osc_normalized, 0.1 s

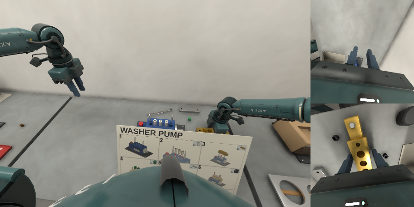R 484 -254 23, 0 0 -100, -100 -8 0, 58. L 468 372 270, 0 1 -100, 100 0 0, 28. Base. Head 6 45. Camera 110 9 588, 70 8 -71, 11 -99 0

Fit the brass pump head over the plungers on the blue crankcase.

[-0.001, 0.000, -0.003, 0.000, 0.000, 0.000, -0.05, 0.000, 0.000, 0.000, 0.000, 0.000, 0.000, 0.49, 0.000, 0.000, 0.000, 0.000, 0.000]
